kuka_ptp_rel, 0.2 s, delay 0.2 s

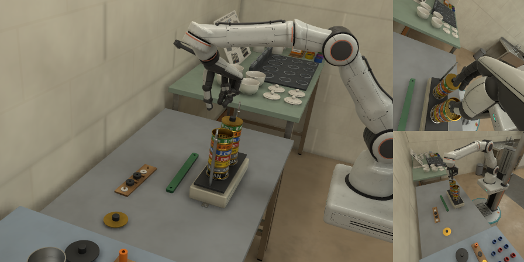R joints -15 31 67 -78 134 79, 629 33 1081, -1 -1 -100, -43 -90 1, 42, tips 21 35 176, 34 98 178, 9 98 178, -14 57 89, -31 56 82. Torso joints 493. Base. Camera 223 1408 1688, 29 -84 -45, -93 -37 9

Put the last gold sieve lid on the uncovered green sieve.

PTP_REL {A1 -3.49, A2 2.82, A3 -1.46, A4 2.84, A5 -8.00, A6 -0.26}
SET_ring({ring_x 0.0, ring_y 0.0, ring_z 0.9})
